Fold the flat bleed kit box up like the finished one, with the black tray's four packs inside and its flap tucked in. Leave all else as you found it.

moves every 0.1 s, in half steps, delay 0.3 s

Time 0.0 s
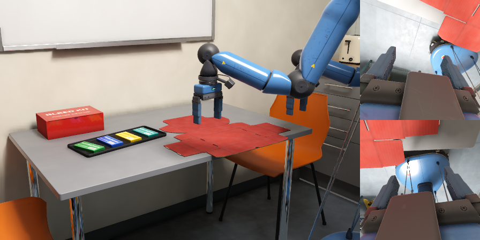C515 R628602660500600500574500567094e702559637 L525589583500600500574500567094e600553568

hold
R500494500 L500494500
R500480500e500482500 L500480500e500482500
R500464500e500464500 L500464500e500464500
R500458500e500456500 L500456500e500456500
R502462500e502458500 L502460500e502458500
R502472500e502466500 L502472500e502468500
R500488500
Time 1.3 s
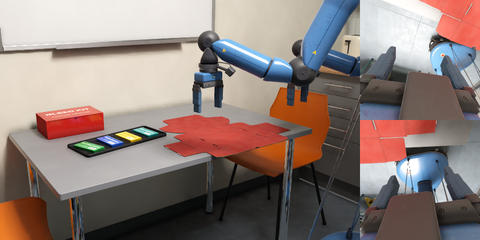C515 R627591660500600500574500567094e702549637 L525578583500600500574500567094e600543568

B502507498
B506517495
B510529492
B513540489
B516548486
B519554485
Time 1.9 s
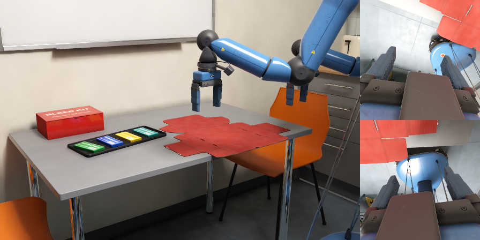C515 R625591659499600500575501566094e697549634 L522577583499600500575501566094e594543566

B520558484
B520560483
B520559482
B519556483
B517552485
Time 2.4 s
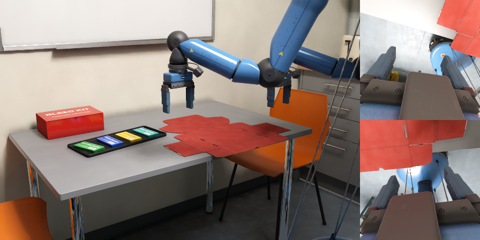C515 R600591650500600500579500562094e670549621 L493578580500600500579500562094e563543560

B515545488
B512536490
R506498501 B509526492
B505514495
hold
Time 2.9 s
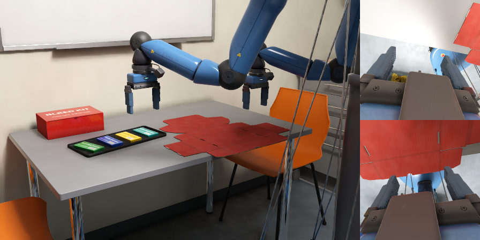C515 R575591643500600500582500557094e646549611 L464579579501600500582500557094e536543555

hold
hold
hold
hold
hold
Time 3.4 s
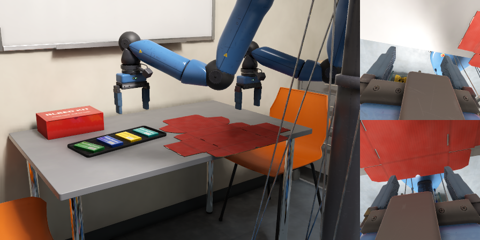C515 R572591643500600500583500556094e643549610 L460578580500600500583500556094e533543555

hold
hold
hold
hold
R527514530500500500487 L517522516500500500487
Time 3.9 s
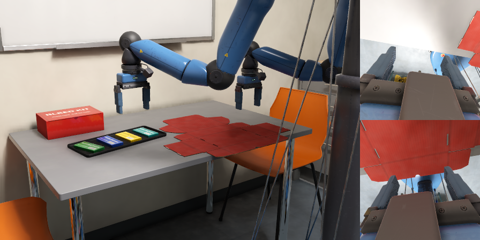C515 R571591642500600500583500556094e643549610 L460579580500600500583500556094e532543555

R554530561500500500473 L533546533500500500473
R568538571 L543554540
R568538571500500500460 L545552540500500500460
R568536571 L542550538
R566534571502500500463 L540552538500500500472
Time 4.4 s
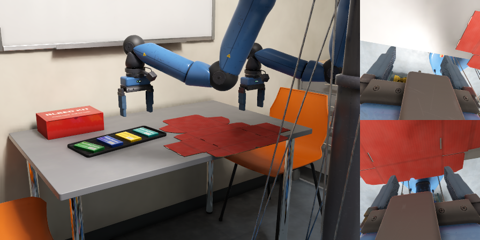C515 R579595651500600500583500556094e647549609 L465585585500600500583500556091e538545556

R566536571 L540554536
R566536571502500500478 L540552536502500500486
R566536571 L540552538
R566536571502500498486 L541552540500500500486
R566536573 L543550540
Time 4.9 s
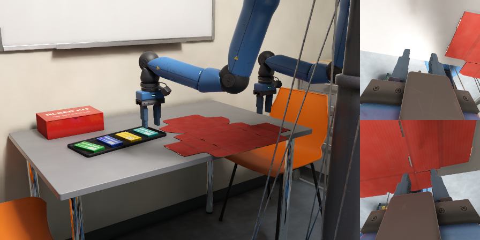C515 R597606671500600500583501556034e649549610 L476600595500600499583500556034e545547556

R566536573500502500487 L542550538502502500486
R564534573 L540552536
R561532566 L538548535
R539520541 L524528523
L507508507
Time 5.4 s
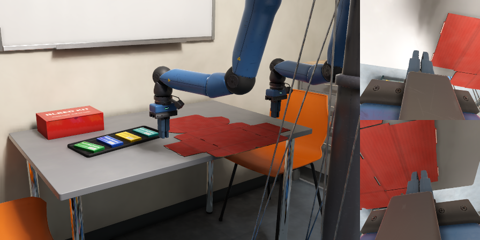C515 R615616690499600499583501556000e647548620 L487614606500600500583500556000e549547557

R500498502
hold
hold
hold
hold
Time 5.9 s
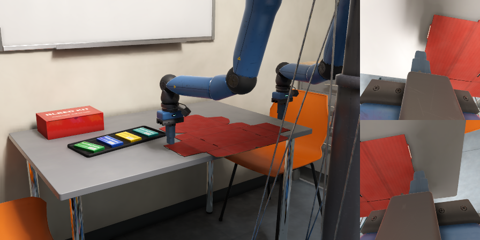C515 R622619698500600500583501556000e647547623 L492619610500600500583500556000e550547558

R498500500
hold
R500498500
hold
hold
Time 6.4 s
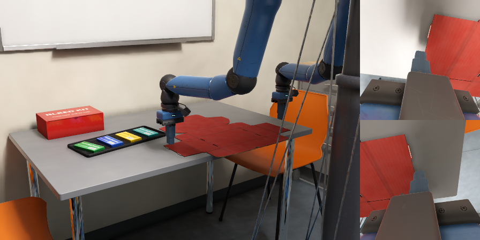C515 R621620698500600500583500556000e647547623 L491619610500600500583499556000e550547557

R500526500 L500526500
R498548500 L500550502
R498546500 L500546502
R498530500 L502530502
R493514495 L507514503
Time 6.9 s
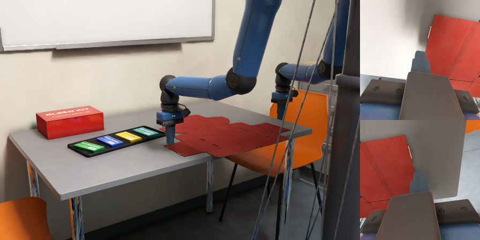C515 R621623698500600500583500556000e647547625 L492623610501600500583499556000e549547558

R489504492 L511504506
R491502491500498500500 L511502506500500500500
R493498497 L507498505
R495496497 L507496505
R495490495 L507490503
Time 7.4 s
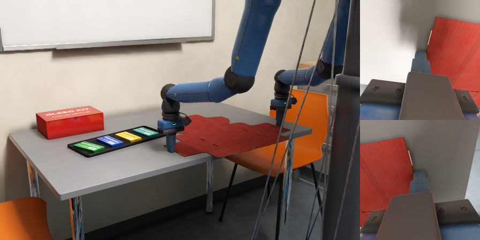C515 R620628697500600500583499556000e646547625 L492628611500600500583500556000e549547559

R495484493 L508484501
R493478493 L510478502
R491472491 L513472506
R488466490 L515466508
R484464486 L518464509
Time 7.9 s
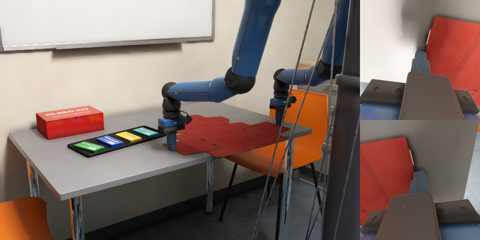C515 R620626697501600501583499556000e646547624 L492626611499600500583501556000e550547558

R479464485 L520464513
R477466483 L524466514
R475470482 L527468516
R470472478 L531472519
R467474483 L530474522
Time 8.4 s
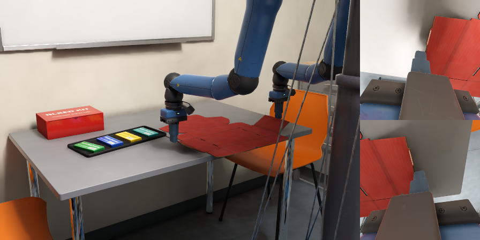C515 R617616695501600501583499556000e647548621 L496616613499600500583501556000e552548557

R474476512 L501476530
R475480546 L468480543
R455494564 L460492567
R431508567 L465508588
R418518561 L475518599
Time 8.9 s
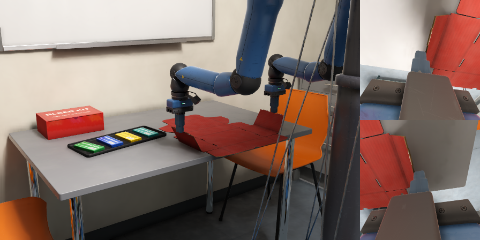C515 R610608695500600500583499556000e644547625 L499608620500600500583500556000e550547561

R419526551 L486526595
R428546521 L510546575
R443562495 L528562550
R468544487 L524544525
R489512494
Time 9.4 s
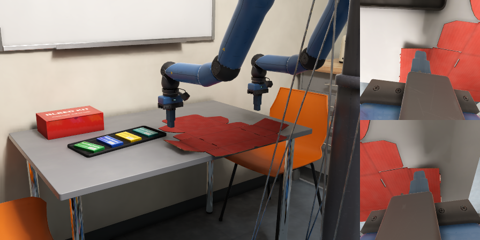C515 R590613711500600500583500556000e629537644 L491613644500600500583500556000e537536582

L502500500
hold
hold
hold
R497522507 L497520507
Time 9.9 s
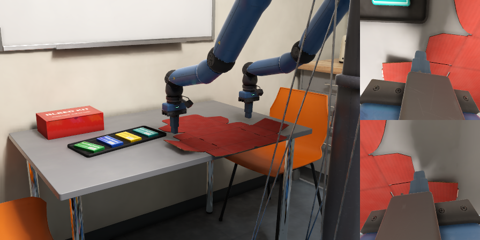C515 R584621709500600500583500556000e626535646 L495621648500600500583500556000e537534586

R494542511 L494538511
R495540509 L495538509
R496528503 L499528504
R493514495 L507514503
R489506492 L511504506
